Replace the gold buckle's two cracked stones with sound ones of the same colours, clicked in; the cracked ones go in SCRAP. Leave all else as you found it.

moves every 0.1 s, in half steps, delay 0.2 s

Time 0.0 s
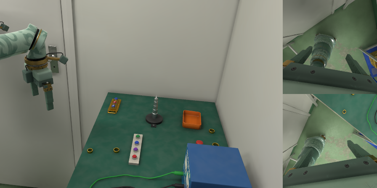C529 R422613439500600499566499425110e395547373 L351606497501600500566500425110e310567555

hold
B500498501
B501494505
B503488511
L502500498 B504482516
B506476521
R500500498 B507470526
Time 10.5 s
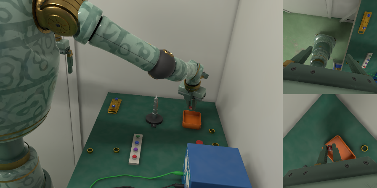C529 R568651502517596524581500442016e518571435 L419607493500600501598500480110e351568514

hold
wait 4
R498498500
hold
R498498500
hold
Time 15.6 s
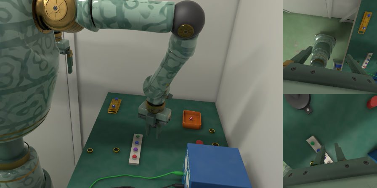C529 R521650446504600507590499457030e529531412 L419607493500600501598500480110e351567514

R454506450495494503500
R473504469
R487502484498498502500
R495502493
hold
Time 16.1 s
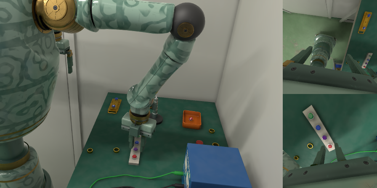C529 R506652429500600501593500463030e529532410 L419606493500600501598500480110e351567514

hold
hold
hold
hold
hold
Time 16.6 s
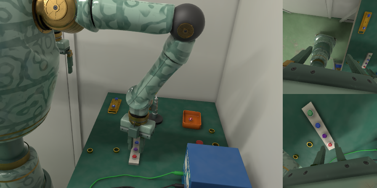C529 R505653428500600500593500464030e529532410 L419607493500600501598500480110e351567514

hold
R497514495500500500497
R495530491
R495534491
R499528496
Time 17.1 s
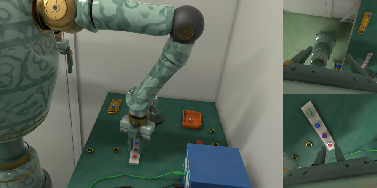C529 R505654428500600500593500464027e529533410 L419607493500600501598500480110e351567514

R500518500
R500510502
hold
hold
R500498498500500500473
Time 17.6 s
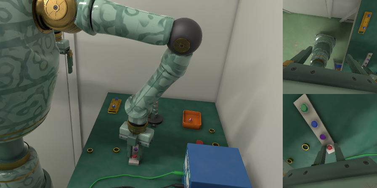C529 R504661427500600500593500464027e528540407 L419607493500600501598500480110e351567514

hold
hold
R500500500
hold
hold
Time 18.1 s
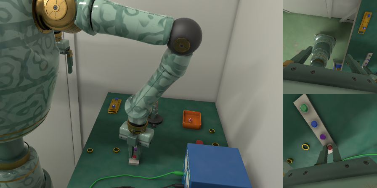C529 R504661427500600500593500464016e528540407 L419607493500600501598500480110e351567514

hold
hold
R500490500
R500478500
R500468500
R497464506
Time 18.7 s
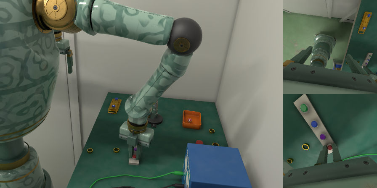C529 R504660427500600500593500464016e528540407 L419607493500600501598500480110e351568514

R490470533
R485482568
R481488592
R477490602
R474490605
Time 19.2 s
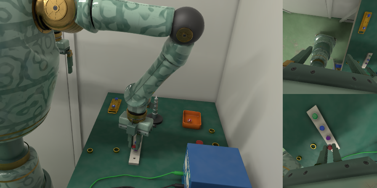C529 R503653434500600500593500464016e529535409 L419606493500600501598500480110e351567514

R474490605
R474492605
R474496605500500498500
R472498607
R470498605
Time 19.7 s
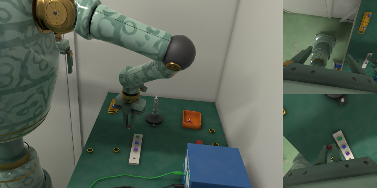C529 R497651459499600500593501464016e525555410 L419606493500600501598500480110e351567514

R471500603
R471502603
R468504604
R467504604502502500500
R467506604
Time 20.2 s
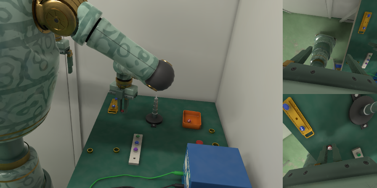C529 R488651490500600499593500464016e516577426 L419606493500600501598500480110e351567514

R467508598
R473508579
R480506558
R489504533500500500500
R495502515
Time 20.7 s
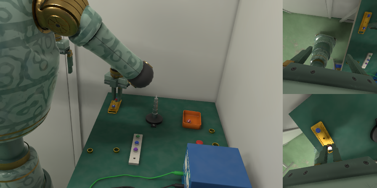C529 R479652517500600500593500464016e502586448 L419607493500600501598500480110e351567514

R499502506
hold
hold
hold
hold
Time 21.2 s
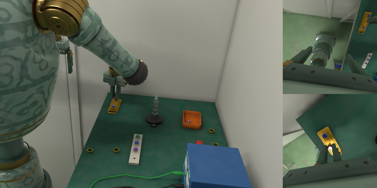C529 R478653522500600500593500464016e499587453 L419607493500600501598500480110e351567514

hold
hold
R500498498
hold
hold
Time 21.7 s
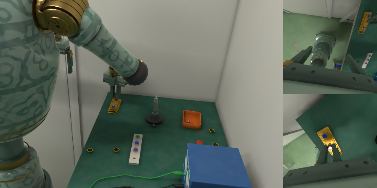C529 R478653522500600500593500464016e499587453 L419607493500600501598500480110e351568514

hold
hold
hold
hold
R500512500
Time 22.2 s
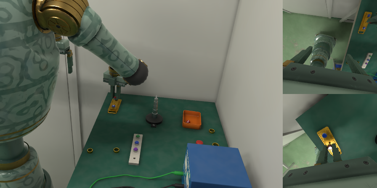C529 R478653521500600500593500464016e499587453 L419607493500600501598500480110e351567514

R498524500
R498528500
R498522500
R500516498
R500510498
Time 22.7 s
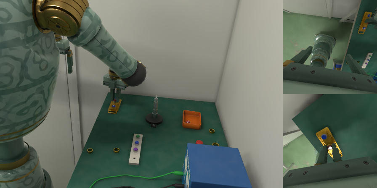C529 R478658522500600499593500464016e497588453 L419607493500600501598500480110e351567514

R498508500
R500508500
R500508500
R500512500
R500518498
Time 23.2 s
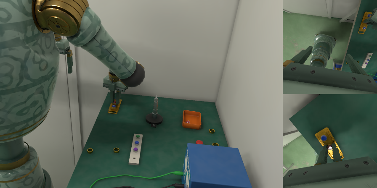C529 R478660521500600500593500464016e496589453 L419606493500600501598500480110e351567514

R498520498
R498520500
R498520500500500500500
hold
hold
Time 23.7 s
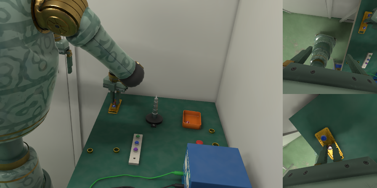C529 R478660521500600500593500464016e496589453 L418606493500600501598500480110e351568514

hold
R500510500
R500502500500500502514
R498500500
hold
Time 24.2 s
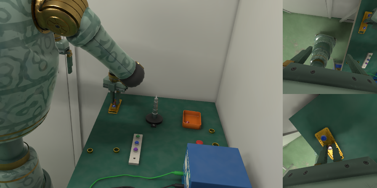C529 R478660521500600500593500464017e496589453 L419607493500600501598500480110e351568514

R498498498
R500496498
R502482500
R500466498500500500503
R498464486
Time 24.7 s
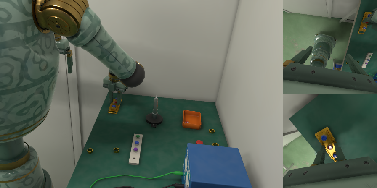C529 R478660521500600500593500464030e496589453 L419606493500600501598500480110e351567515

R497472471
R496482461
R496488461500500500500
R498494473
R500498486
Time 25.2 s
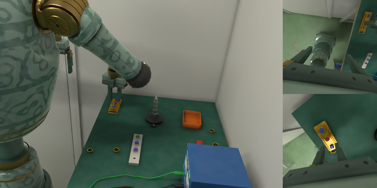C529 R477652515500600500593500464033e501587448 L419606493500600501598500480110e351567514

hold
hold
R498500500
hold
hold
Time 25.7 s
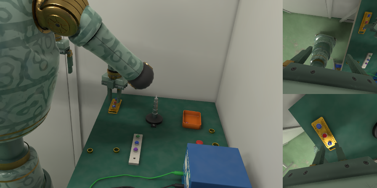C529 R477652512500600500593500464033e503586445 L419607493500600501598500480110e351567514

hold
hold
hold
hold
hold
hold
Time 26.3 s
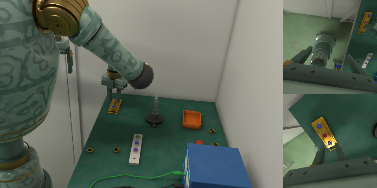C529 R477652512500600500593500464033e503586445 L419607493500600501598500480110e351567514

hold
hold
hold
hold
R500516498500500500490
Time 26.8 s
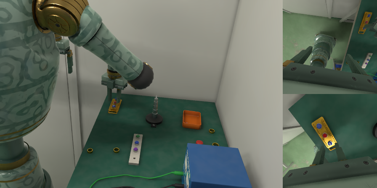C529 R477652512500600500593500464033e503586445 L419607493500600501598500480110e351567514

R500534498
R500536498
R500526498
R500516500
R500510500
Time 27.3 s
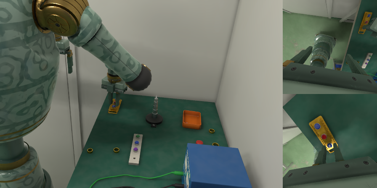C529 R477658512500600500593500464023e501588445 L419607493500600501598500480110e351567514

R498506500
R498506500
R500506500
R500506498
hold
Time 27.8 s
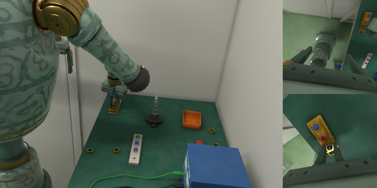C529 R477661512500600500593500464023e500589445 L419607493500600501598500480110e351567514

hold
R500504498500500500477
hold
hold
hold
